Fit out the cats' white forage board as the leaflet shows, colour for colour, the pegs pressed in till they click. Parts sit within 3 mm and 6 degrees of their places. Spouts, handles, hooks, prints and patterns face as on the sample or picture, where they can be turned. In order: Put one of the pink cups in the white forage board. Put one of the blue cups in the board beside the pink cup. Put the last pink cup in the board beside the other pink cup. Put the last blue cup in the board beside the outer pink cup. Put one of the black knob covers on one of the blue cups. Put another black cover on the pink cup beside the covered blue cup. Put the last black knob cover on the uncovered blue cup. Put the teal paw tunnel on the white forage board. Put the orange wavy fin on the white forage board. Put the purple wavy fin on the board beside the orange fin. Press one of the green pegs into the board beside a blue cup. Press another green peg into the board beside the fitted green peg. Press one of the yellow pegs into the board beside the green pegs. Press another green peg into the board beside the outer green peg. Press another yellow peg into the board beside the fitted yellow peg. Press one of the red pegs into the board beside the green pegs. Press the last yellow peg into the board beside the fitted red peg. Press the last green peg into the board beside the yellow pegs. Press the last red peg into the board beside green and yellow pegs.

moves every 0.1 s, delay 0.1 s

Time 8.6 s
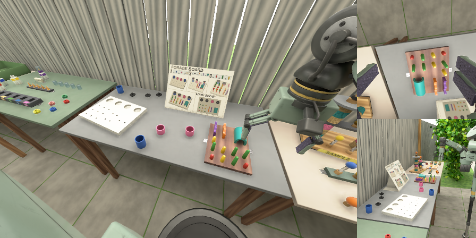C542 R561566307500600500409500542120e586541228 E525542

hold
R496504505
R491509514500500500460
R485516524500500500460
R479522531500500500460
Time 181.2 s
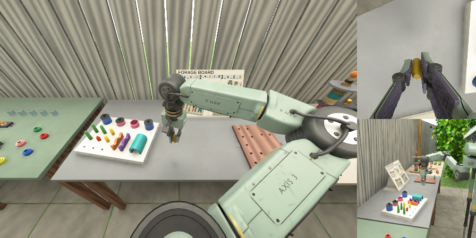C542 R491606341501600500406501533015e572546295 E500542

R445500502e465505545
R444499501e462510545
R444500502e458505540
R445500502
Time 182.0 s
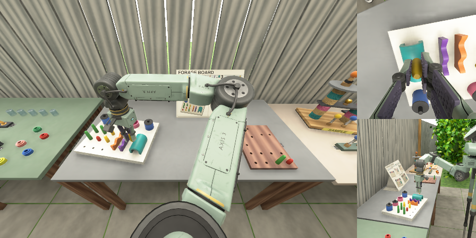C542 R442605342500600500406501533015e534546328 E500542

R444500502
R444500502
R446500502
R446501502
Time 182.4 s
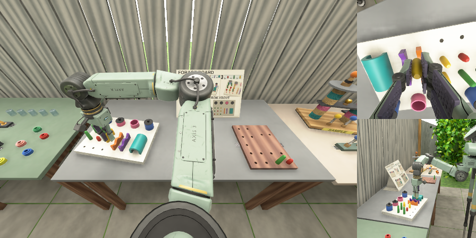C542 R417606342501600500406501533015e510546335 E500542

R446505502
R453515502
R461525502
R477529502
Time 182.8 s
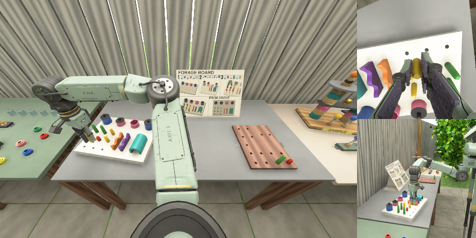C542 R395610342501600500406501533015e487549336 E500542

R491526502
R499515501
R501506500
hold
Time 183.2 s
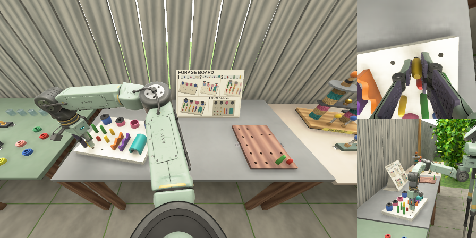C542 R391619342500600500406500533015e481554336 E500542

hold
R501502502
R501504502
R501509501
R500512500
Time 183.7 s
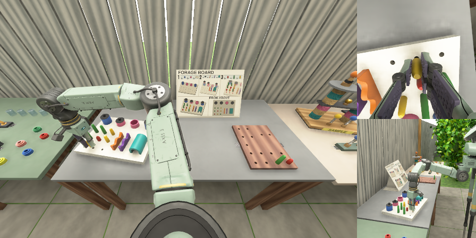C542 R391620343500600500406500533015e481555337 E500542

R500515500
R500519500
R500518501
hold
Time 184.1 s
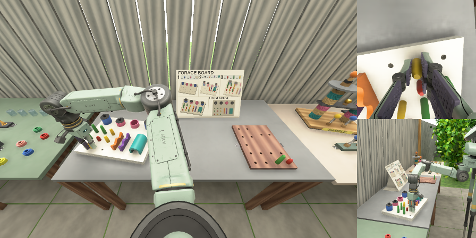C542 R391623343499600501406499533015e481557338 E500542

R500507501
R500500501
R500499501
R500498501
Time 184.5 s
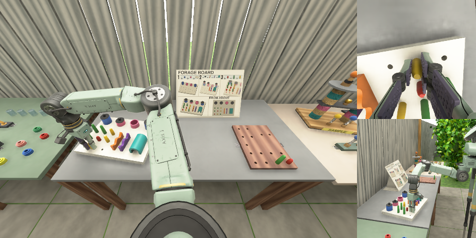C542 R391624342500600500406500533015e482557337 E500542

hold
hold
R500498501500500500514
hold
hold
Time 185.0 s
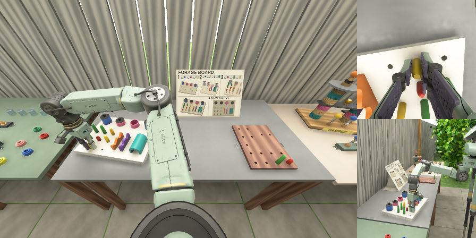C542 R391624343500600500406500533017e481557337 E500542

hold
hold
hold
R500493500
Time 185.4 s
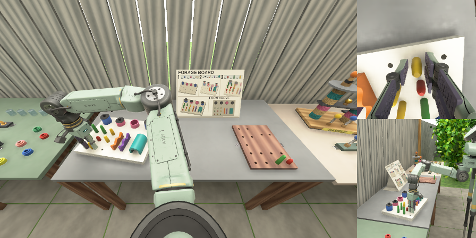C542 R391623343500600500406500533029e481557337 E500542

R500480500
R502466500
R504455499
R516458498500500500504
